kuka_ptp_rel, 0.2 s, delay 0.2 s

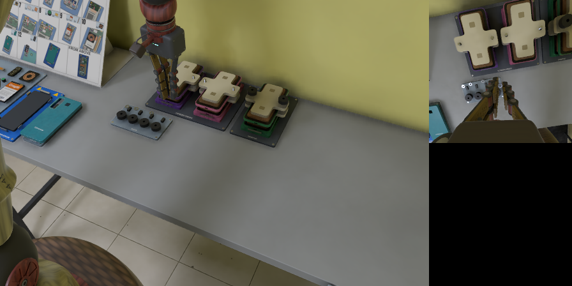R joints -19 21 29 86 0 44 19, 599 199 103, 0 0 -100, 0 -100 0, 9. Torso joints 195. Base. Camera 23 -338 744, 56 39 -73, 56 -83 -2

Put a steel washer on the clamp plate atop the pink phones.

PTP_REL {A1 2.62, A2 3.30, A3 -1.50, A4 -3.99, A5 -0.33, A6 2.13, A7 -4.91}
GRIP(8.6)
